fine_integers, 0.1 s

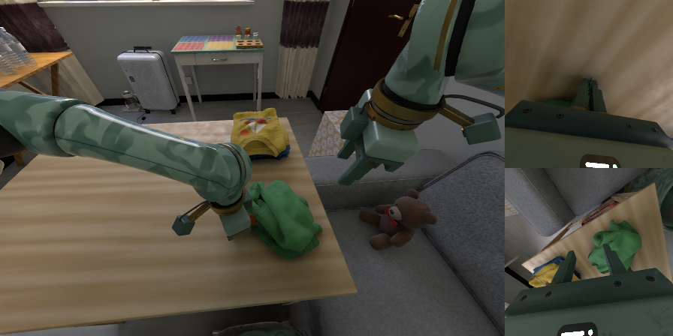R 422 -203 174, 15 0 -99, -93 33 -14, 51. L 396 23 13, 1 0 -100, 94 35 1, 5. Base. Head -6 49. Camera 229 -8 410, 66 -6 -75, -10 -100 0
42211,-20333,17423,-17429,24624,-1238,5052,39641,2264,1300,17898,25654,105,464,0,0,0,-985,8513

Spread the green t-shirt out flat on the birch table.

42218,-20332,17420,-17428,24624,-1237,5052,39696,2258,1332,17913,25694,70,482,-3,-6,1,-989,8513
